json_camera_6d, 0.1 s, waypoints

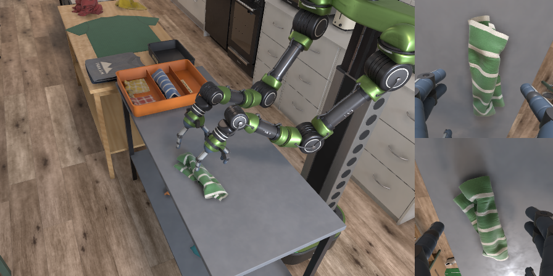R -61 18 1439, -6 81 58, 91 -19 37, 118, tips 0 -68 146, 12 67 147, -12 67 147. L 14 102 1350, -13 71 69, -86 26 -43, 108, tips 0 63 146, 12 -62 147, -12 -62 147. Base. Camera 1083, 5 -75 -65
{"right": {"position": [-0.061, 0.018, 1.439], "rotation": [-0.409, -0.547, 0.731, 0.911, -0.193, 0.365], "gripper": 0.118, "thumb": [0.000, -0.068, 0.146], "index": [0.012, 0.067, 0.147], "middle": [-0.012, 0.067, 0.147]}, "left": {"position": [0.014, 0.102, 1.350], "rotation": [0.487, 0.655, -0.579, -0.864, 0.260, -0.432], "gripper": 0.108, "thumb": [0.000, 0.063, 0.146], "index": [0.012, -0.062, 0.147], "middle": [-0.012, -0.062, 0.147]}, "base": [0.000, 0.000, 0.000]}

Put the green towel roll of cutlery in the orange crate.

{"right": {"position": [-0.073, 0.070, 1.455], "rotation": [-0.453, -0.536, 0.713, 0.891, -0.251, 0.378], "gripper": 0.118, "thumb": [0.000, -0.068, 0.146], "index": [0.012, 0.067, 0.147], "middle": [-0.012, 0.067, 0.147]}, "left": {"position": [0.007, 0.140, 1.380], "rotation": [0.480, 0.657, -0.581, -0.864, 0.239, -0.444], "gripper": 0.108, "thumb": [0.000, 0.062, 0.146], "index": [0.012, -0.062, 0.147], "middle": [-0.012, -0.062, 0.147]}, "base": [0.000, 0.000, 0.000]}
